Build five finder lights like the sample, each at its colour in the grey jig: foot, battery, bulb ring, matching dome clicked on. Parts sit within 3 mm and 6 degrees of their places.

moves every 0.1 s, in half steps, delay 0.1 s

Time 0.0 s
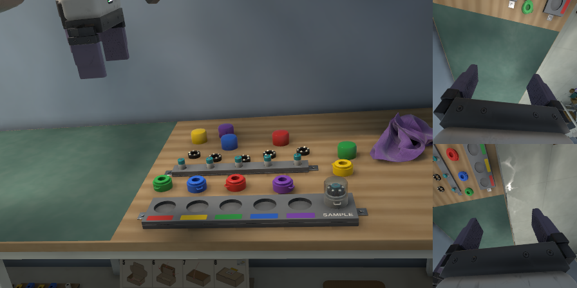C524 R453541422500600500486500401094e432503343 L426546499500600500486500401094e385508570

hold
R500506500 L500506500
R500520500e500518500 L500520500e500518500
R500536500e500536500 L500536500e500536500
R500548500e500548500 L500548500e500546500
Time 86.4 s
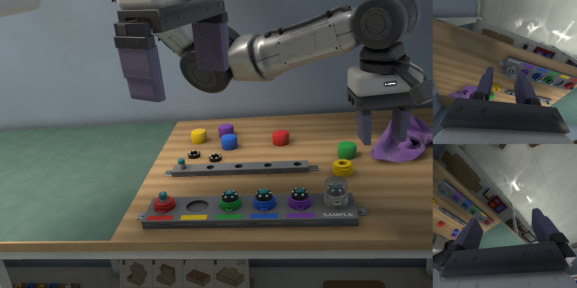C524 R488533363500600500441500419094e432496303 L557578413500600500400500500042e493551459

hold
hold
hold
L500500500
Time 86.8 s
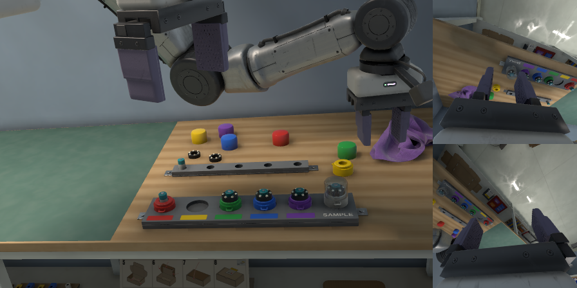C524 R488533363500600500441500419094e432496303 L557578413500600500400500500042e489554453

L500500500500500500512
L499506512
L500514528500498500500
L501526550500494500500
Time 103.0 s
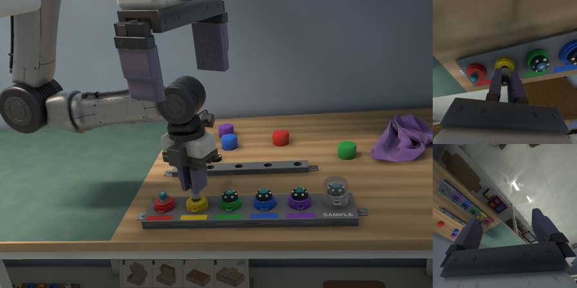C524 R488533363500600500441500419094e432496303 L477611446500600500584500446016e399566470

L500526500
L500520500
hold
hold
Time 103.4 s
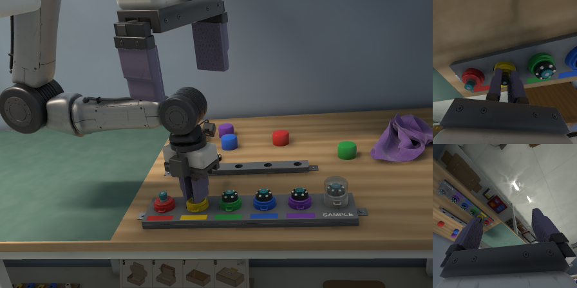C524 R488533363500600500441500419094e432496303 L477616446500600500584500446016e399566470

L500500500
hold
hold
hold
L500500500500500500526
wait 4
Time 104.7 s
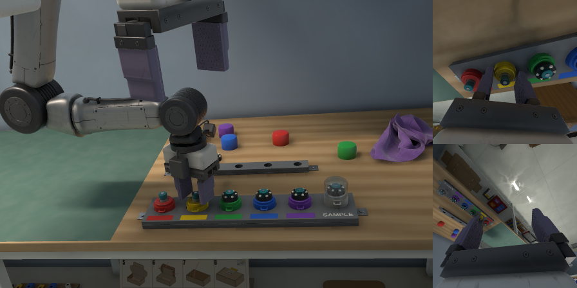C524 R488533363500600500441500419094e432496303 L477616446500600500584500446042e399566470

L505492526
L507492552
L512496577e503492550
L513500593e507490560
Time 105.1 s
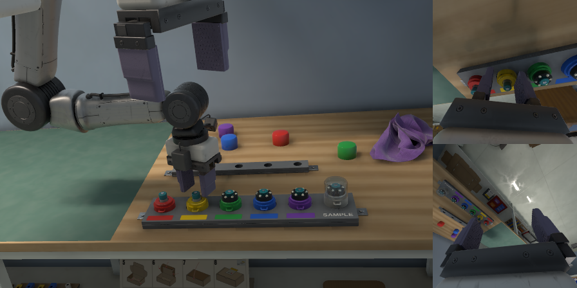C524 R488533363500600500441500419094e432496303 L479615454500600499584500446042e400565473

L513500599e507488560
L513500597
L513500597
L515500597
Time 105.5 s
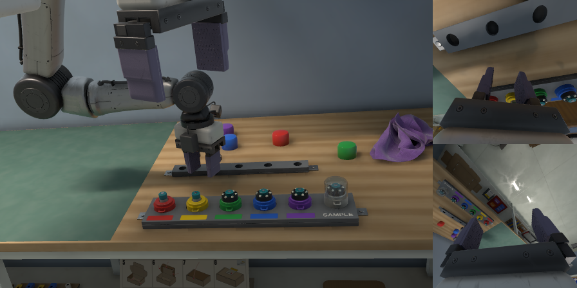C524 R488533363500600500441500419094e432496303 L481615474500600499584500446042e401563485

L515500597
L515500595
L513502595
L511510585
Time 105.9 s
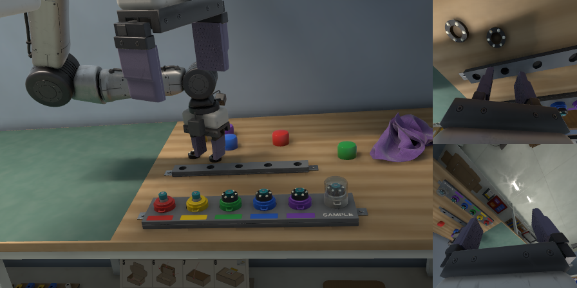C524 R488533363500600500441500419094e432496303 L485615497500600499584500446042e404559498

L508522569
L506526542
L503524516
L502516502
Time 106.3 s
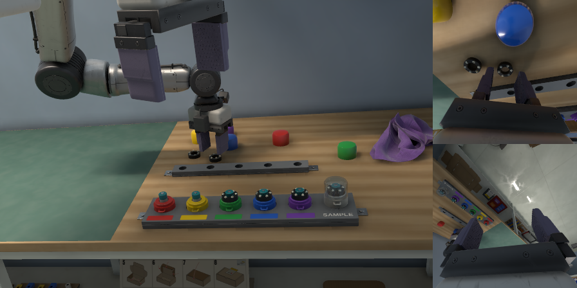C524 R488533363500600500441500419094e432496303 L486620507500600499584500446042e406558502

hold
hold
hold
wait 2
L498500500
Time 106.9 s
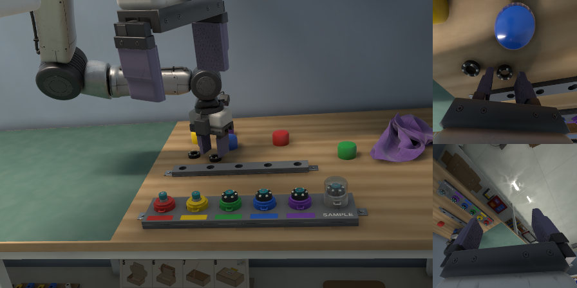C524 R488533363500600500441500419094e432496303 L486621507500600500584500446042e406558502

hold
hold
hold
L498512500
L498522502
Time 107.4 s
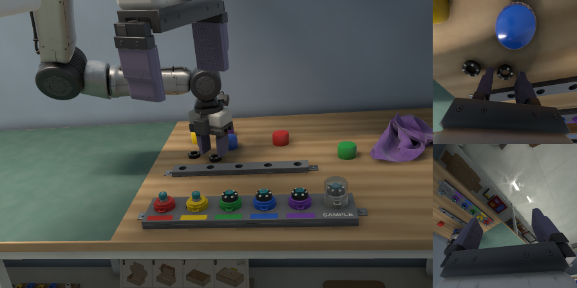C524 R488533363500600500441500419094e432496303 L486621507500600500584500446042e406558502

L498522502
L500514500
hold
hold
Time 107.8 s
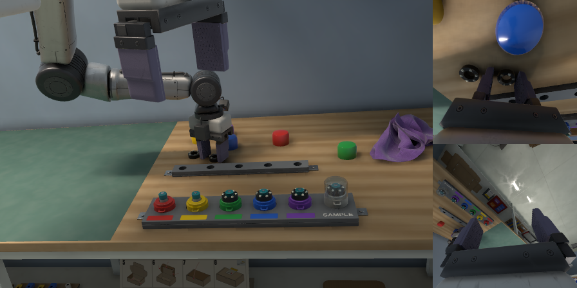C524 R488533363500600500441500419094e432496303 L486625507500600500584500446042e407559501

hold
L500500500500500500485
hold
hold
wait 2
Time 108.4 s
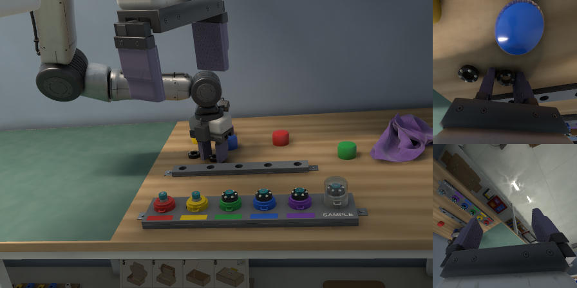C524 R488533363500600500441500419094e432496303 L486625507500600500584500446030e407559501

hold
L500498500
L498482496500498500500
L497464486
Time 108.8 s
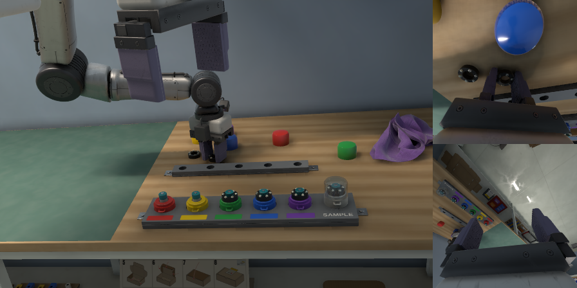C524 R488533363500600500441500419094e432496303 L486625507500600500584500446029e407559501

L494448460500498500500
L492442433500496500500
L489448415500496500500
L487460409500496500500
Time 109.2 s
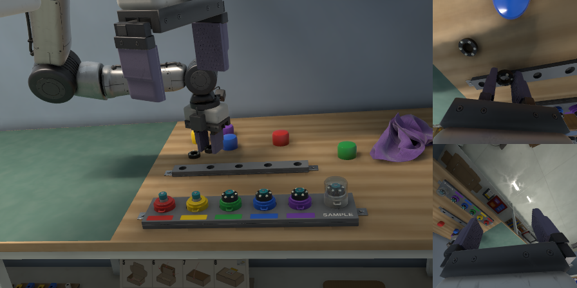C524 R488533363500600500441500419094e432496303 L484612495500600500586500449029e402559497

L485472405500496500500e488514457
L485478401500496500500e491514453
L488486399500496500500e493516448
L488490397500496500500e495516442
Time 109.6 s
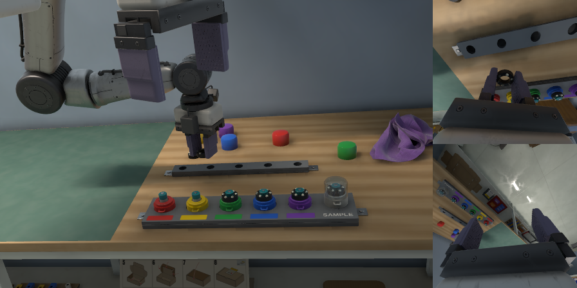C524 R488533363500600500441500419094e432496303 L481607474500600500587500451029e400562487

L486496399500496500500
L485498401500496502500
L487502409498496502500
L490504421498496500500
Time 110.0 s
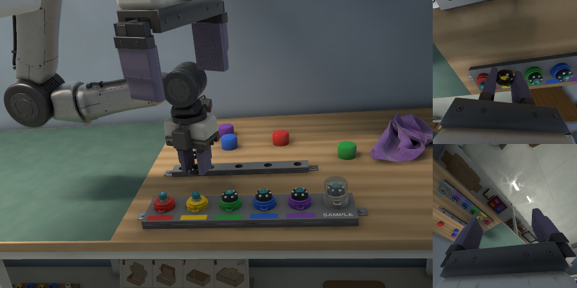C524 R488533363500600500441500419094e432496303 L478607456500600500589500454029e399565477

L493510448500496500500
L495516474
L498516492500498500500
L500512500
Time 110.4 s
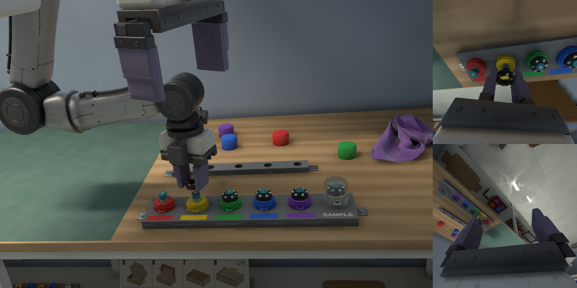C524 R488533363500600500441500419094e432496303 L477609446500600500590501456029e399566468

hold
hold
hold
hold
L502506500
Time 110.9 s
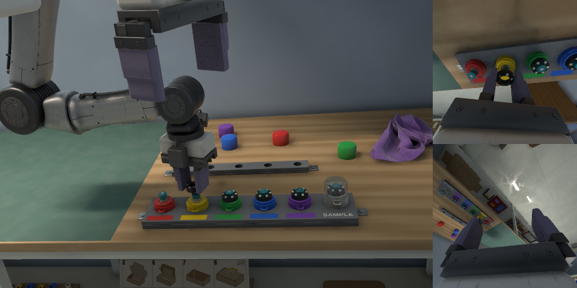C524 R488533363500600500441500419094e432496303 L477610446500600500590500456029e398565468

L502514500
L502520500
L500524500
L500524500
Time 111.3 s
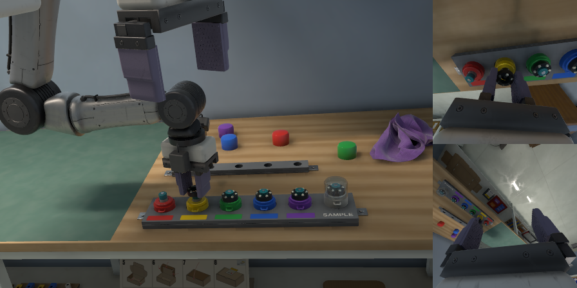C524 R488533363500600500441500419094e432496303 L477614446500600500590500456029e399566468

L500518500
L500510500
hold
hold
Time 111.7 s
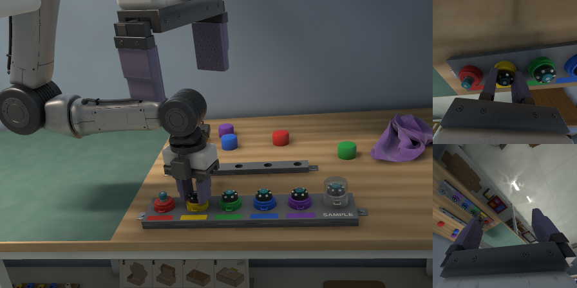C524 R488533363500600500441500419094e432496303 L477617446500600500590500456029e399566468

L500500502500500500513
hold
hold
hold
hold
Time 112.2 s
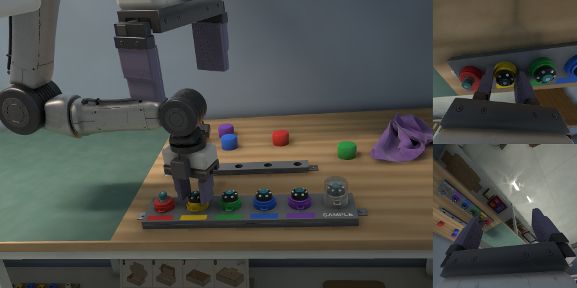C524 R488533363500600500441500419094e432496303 L477617446500600500590500456042e399566468

hold
L500492502
L500474504e499498510
L498466528
L496472566
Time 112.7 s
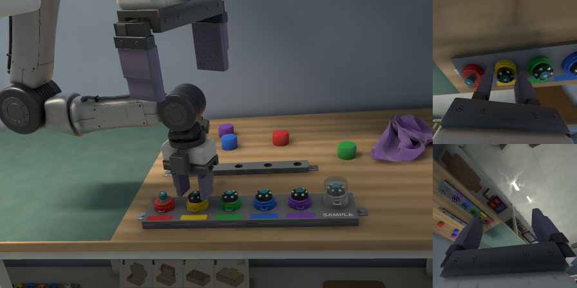C524 R488533363500600500441500419094e432496303 L477613447500600500590500456042e399565469

L493484594
L490494602
L490500602
L492500602
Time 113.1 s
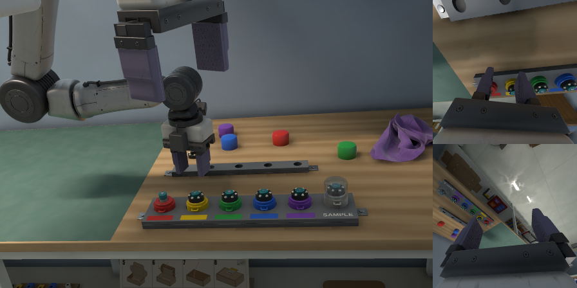C524 R488533363500600500441500419094e432496303 L476610466500600500590500456042e396563479

L492500602
L492500602
L492502602
L492502602e493472558
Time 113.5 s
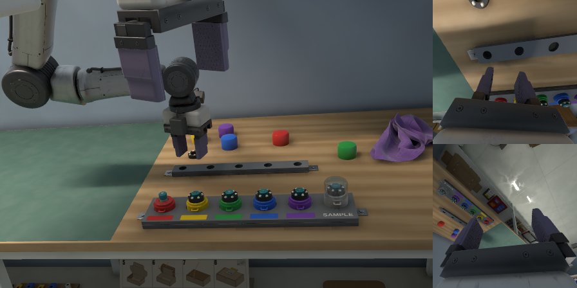C524 R488533363500600500441500419094e432496303 L474610490500600500590500456042e393556493

L490510602
L490520600
L493532584
L495540558
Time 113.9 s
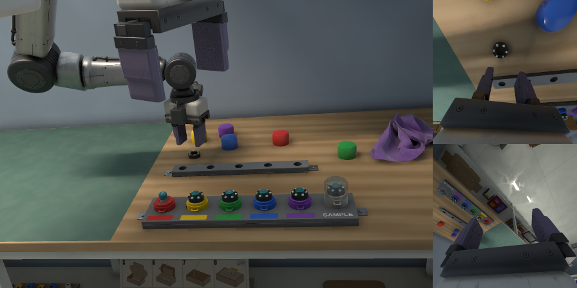C524 R488533363500600500441500419094e432496303 L472613509500600500590500456042e392552502

L498540532
L499532510
L500518500
hold
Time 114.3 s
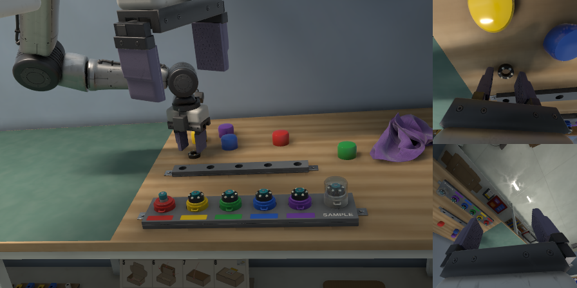C524 R488533363500600500441500419094e432496303 L472621515500600500590500456042e394552503

hold
hold
L502510500
L502520502
L502520502
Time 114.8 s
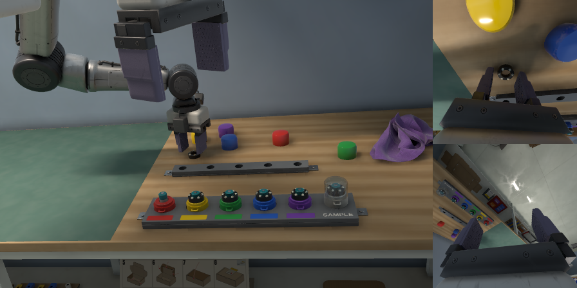C524 R488533363500600500441500419094e432496303 L472622515500600500590500456042e395553503

L502514500
hold
L500502500
hold
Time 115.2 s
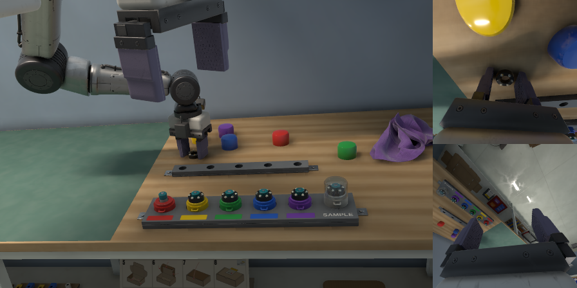C524 R488533363500600500441500419094e432496303 L472625515500600500590500456042e396553503

hold
hold
L500500500500500500485
hold
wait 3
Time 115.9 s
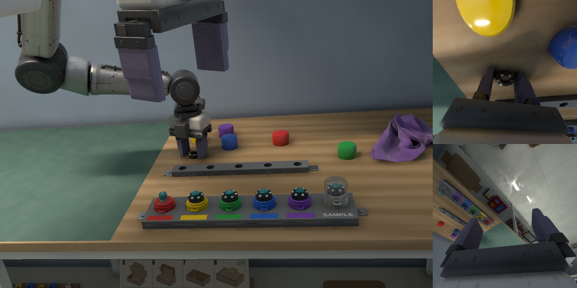C524 R488533363500600500441500419094e432496303 L472625515500600500590500456032e396553503

hold
L500498498
L500482494500498500500
L497464486500496500500
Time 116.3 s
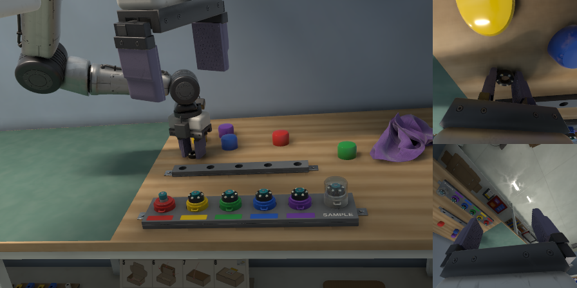C524 R488533363500600500441500419094e432496303 L472624515500600500590500456031e396553503

L492448460500494500500
L486442431500492500500
L483446407500490500500
L480456397500490500500
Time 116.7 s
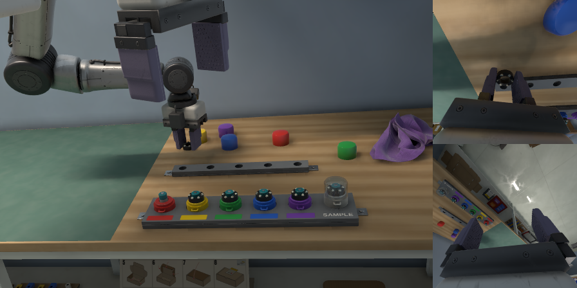C524 R488533363500600500441500419094e432496303 L470612502500600500592500461031e389553497

L480470389498492500500
L478480387498492500500
L480488387500490502500e482510435
L480492387500490502500e488502465
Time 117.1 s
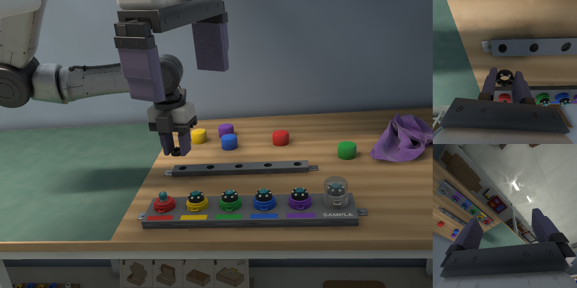C524 R488533363500600500441500419094e432496303 L465607478500600500595500468031e384555483

L480498387500492500500e492498492
L478500391498492500500e498500496
L479502401498490500500e503506488
L484504419498490500500e505508488
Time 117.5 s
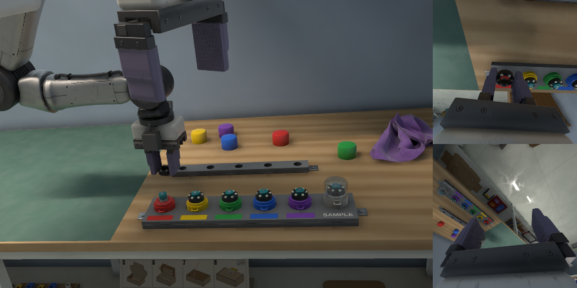C524 R488533363500600500441500419094e432496303 L462607458500600500596500473031e383555481

L491510447500494500500e508506496
L495516476500496500500e510502505
L498516492e506502506
L500512498e502502502
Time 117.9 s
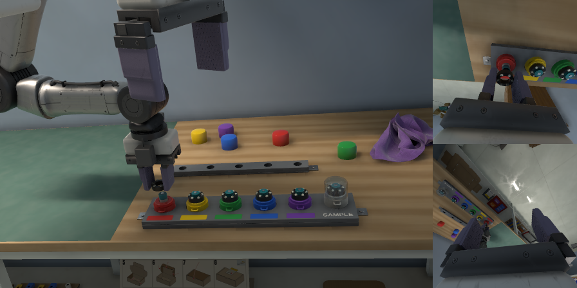C524 R488533363500600500441500419094e432496303 L460609448500600500598500478031e385556480

L500506500
hold
hold
L502500502
L502498502
